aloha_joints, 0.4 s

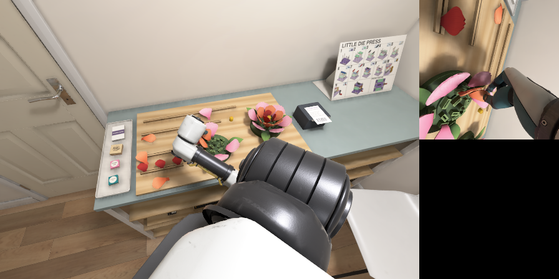R joints -7 22 116 -16 -84 -16, 351 -442 100, -20 -70 -69, 96 1 -29, 0, tips 15 39 124, 17 53 126, 6 45 64, -10 43 57, -22 42 51. Torso joints 446. Base. Head -53 53. Camera 35 -64 691, 36 -48 -80, -80 -60 0
[-0.130, 0.380, 2.022, -0.272, -1.474, -0.277, 0.00, 0.015, 0.039, 0.124, 0.017, 0.053, 0.126, 0.006, 0.045, 0.064, -0.010, 0.043, 0.057, -0.022, 0.042, 0.051, 0.446, 0.000, 0.000, 0.000, -0.926, 0.919]

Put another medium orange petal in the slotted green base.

[-0.131, 0.380, 2.022, -0.273, -1.473, -0.276, 0.07, 0.015, 0.031, 0.124, 0.015, 0.062, 0.126, 0.006, 0.044, 0.069, -0.010, 0.042, 0.059, -0.022, 0.041, 0.055, 0.446, 0.000, 0.000, 0.000, -0.926, 0.919]
